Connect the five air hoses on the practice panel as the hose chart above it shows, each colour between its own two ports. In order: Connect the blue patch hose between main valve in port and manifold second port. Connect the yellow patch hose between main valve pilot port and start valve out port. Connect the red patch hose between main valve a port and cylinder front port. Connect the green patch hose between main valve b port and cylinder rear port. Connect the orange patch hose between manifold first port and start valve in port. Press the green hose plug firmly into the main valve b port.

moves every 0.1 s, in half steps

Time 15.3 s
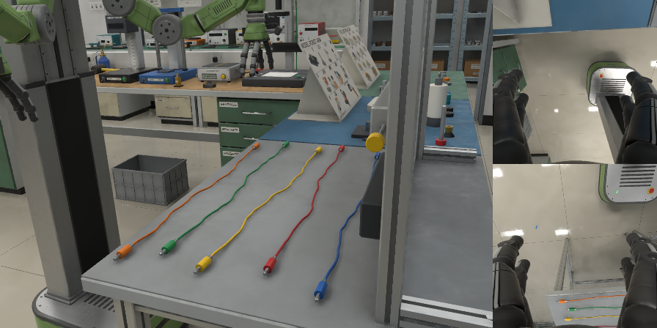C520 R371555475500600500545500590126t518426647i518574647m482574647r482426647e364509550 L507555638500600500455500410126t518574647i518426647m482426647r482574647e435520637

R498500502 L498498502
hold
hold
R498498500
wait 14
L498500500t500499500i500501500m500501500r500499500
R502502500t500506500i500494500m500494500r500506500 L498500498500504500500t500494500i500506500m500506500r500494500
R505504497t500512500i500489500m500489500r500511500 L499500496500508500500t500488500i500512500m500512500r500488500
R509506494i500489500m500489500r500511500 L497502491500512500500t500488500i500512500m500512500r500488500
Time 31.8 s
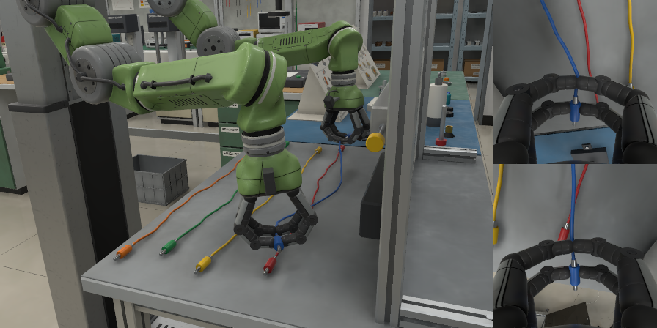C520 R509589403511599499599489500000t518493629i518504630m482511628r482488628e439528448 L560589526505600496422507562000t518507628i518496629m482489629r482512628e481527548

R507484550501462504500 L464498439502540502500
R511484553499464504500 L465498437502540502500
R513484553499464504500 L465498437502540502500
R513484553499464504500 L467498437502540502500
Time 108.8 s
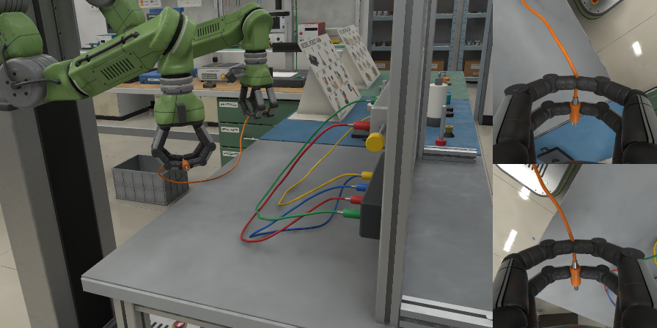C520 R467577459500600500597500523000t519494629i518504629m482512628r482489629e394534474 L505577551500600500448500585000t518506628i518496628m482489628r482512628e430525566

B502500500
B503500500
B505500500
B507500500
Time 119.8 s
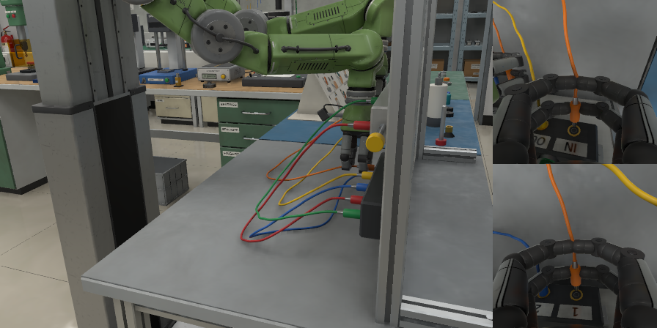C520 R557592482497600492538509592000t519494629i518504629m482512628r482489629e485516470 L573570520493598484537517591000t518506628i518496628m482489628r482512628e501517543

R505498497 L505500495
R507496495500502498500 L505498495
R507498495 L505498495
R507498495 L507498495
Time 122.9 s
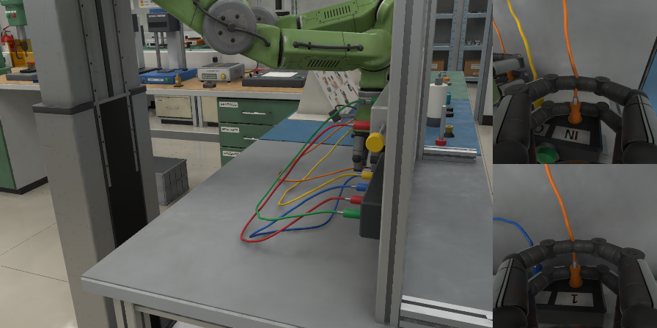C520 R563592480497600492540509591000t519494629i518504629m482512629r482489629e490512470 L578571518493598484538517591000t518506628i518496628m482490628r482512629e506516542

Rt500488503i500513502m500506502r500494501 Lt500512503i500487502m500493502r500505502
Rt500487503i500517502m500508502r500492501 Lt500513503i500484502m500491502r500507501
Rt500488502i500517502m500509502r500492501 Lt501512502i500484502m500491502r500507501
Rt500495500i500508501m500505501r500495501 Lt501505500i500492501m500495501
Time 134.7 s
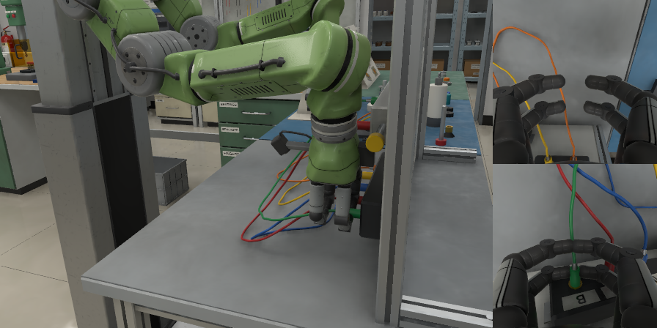C520 R532581406509597524537474589000t519494629i518503629m482511629r482488630e463523436 L545569532500600500539500592022t519519631i518481631m482481631r482519631e472520549

R500496500
Ri500474478m500474481
R500498500t500511491i500482486m500481487r500521486
R500500500t500498499i500500497m500495497r500506496
Rt500488502i500514501m500506501r500494500
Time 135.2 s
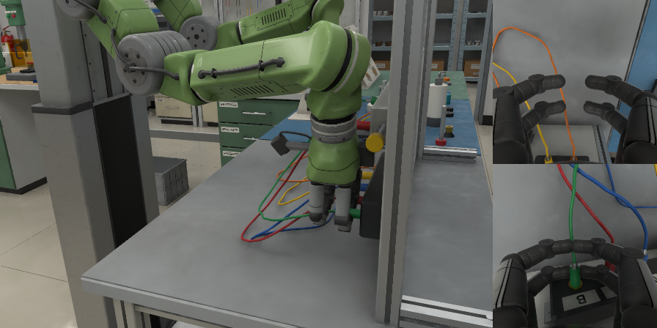C520 R532581406510597524537474589000t519492629i518504629m482512629r482488630e463523436 L545569532500600500539500592022t519519631i518481631m482481631r482519631e471520549

Rt500487503i500517502m500508502r500493501
Rt500488502i500517501m500508501r500492501
Rt500495500i500508501r500495501
Rt500500499i500502500m500502500r500499500
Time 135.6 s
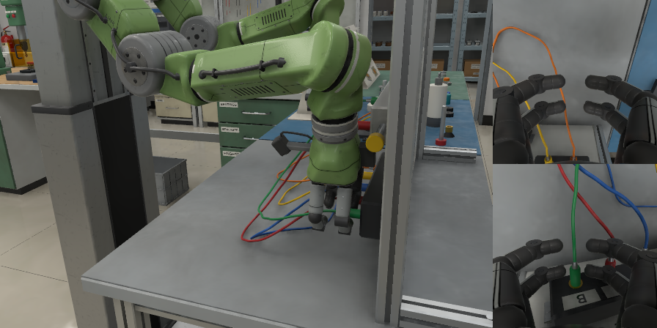C520 R532581406510597524537474589025t519479631i518521630m482520631r482480631e463523436 L545569532500600500539500592022t519519631i518481631m482481631r482519631e471520549

R496496501m500499500
R487488504i500498500m500499500
R475478506
R460468509498500502500
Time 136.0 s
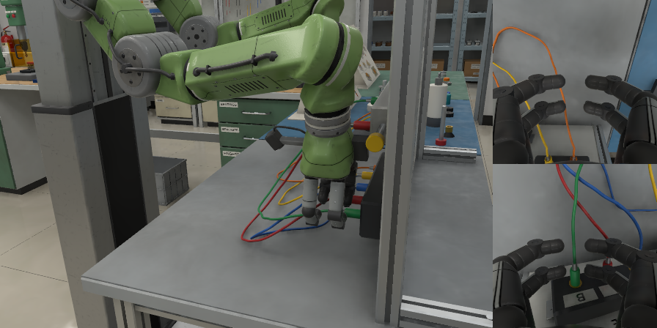C520 R529578407510597524537475589022t519481631i518519631m482519631r482481630e461524437 L545569532500600500539500592022t519519631i518481631m482481631r482519631e471520549

R443464514493500503500
R425468523491500504500
R411476529489500506500
R410484516486500508500
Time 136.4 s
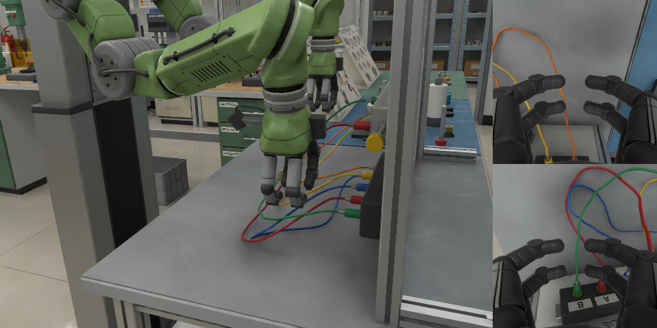C520 R513572411507598516538482591022t519481631i518519630m482519631r482481630e450526444 L545569532500600500539500592022t519519631i518481631m482481631r482519631e471520549

R416488501484500507500
R428490483486500508500
R438492470488500508500
R445494466489500506500
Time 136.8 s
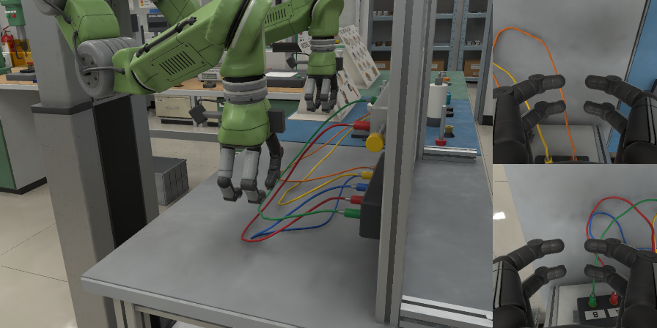C520 R501570408504600508539491592022t519481631i518519630m482519631r482481630e441526451 L545569532500600500539500592022t519519631i518481631m482481631r482519631e472520549

R451494467489500506500
R458494472489500506500
R465494477491500504500
R478498488
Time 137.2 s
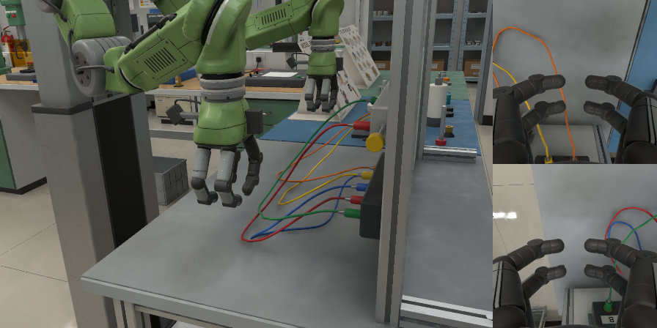C520 R492569401501600501539499592022t519481631i518519630m482519631r482481630e438526453 L545569532500600500539500592022t519519631i518481631m482481631r482519631e472520549

hold
hold
hold
hold
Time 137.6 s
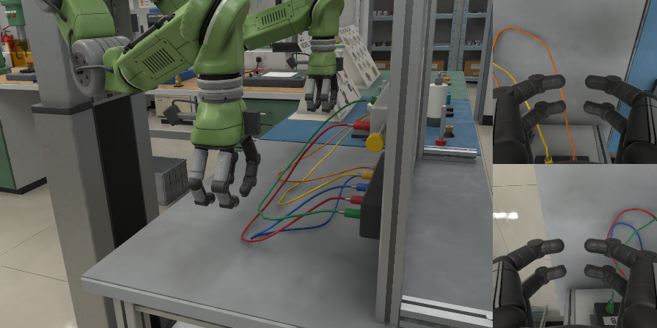C520 R491569401500600500539500592022t519481631i518519630m482519631r482481630e438526453 L545569532500600500539500592022t519519631i518481631m482481631r482519631e472520549

hold
hold
hold
hold
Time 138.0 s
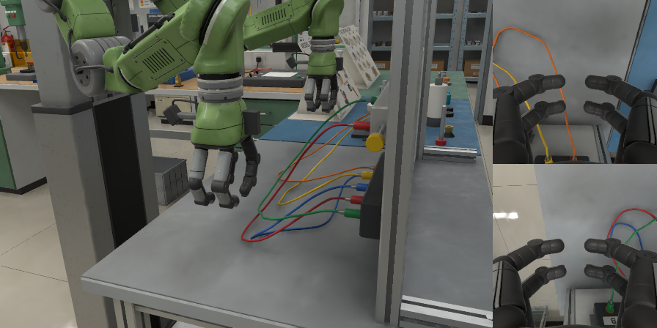C520 R491569401500600500539500592022t519481631i518519630m482519631r482481630e438525453 L545569532500600500539500592022t519519631i518481631m482481631r482519631e472520549

hold
hold
hold
hold
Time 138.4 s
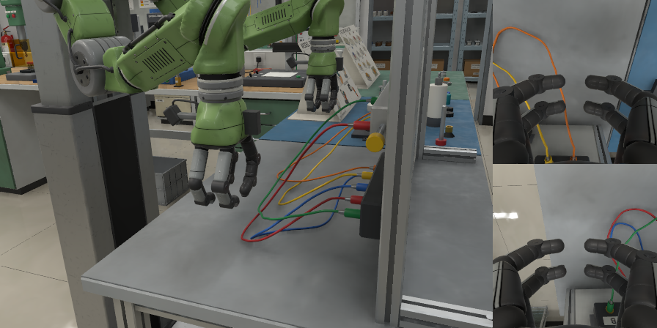C520 R491569401500600500539500592022t519481631i518519630m482519631r482481630e438525453 L545569532500600500539500592022t519519631i518481631m482481631r482519631e472520549

done
